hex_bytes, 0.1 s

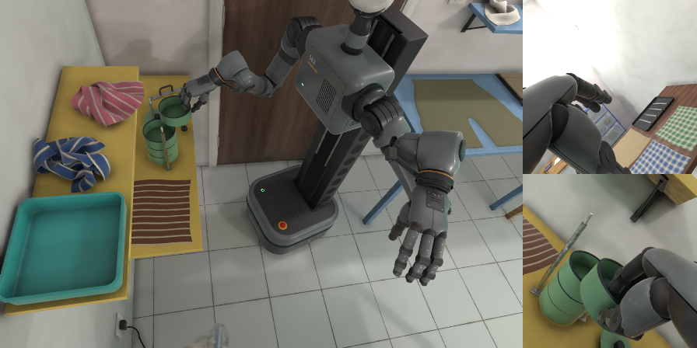R -135 838 828, -27 96 -9, -89 -29 -37, 0, tips 17 40 123, 24 57 124, 6 51 125, -13 57 120. L 348 557 223, -16 86 -48, 27 50 82, 96, tips 17 13 122, 29 -106 123, 6 -107 125, -18 -107 121. Base. Camera 1026, 11 82 56, 99 -14 0

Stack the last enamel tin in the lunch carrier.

84582D80B7E07F97E6FFF800800800800800800800800800800800800800800800800800800000800800800800800800800800800800800800800800800
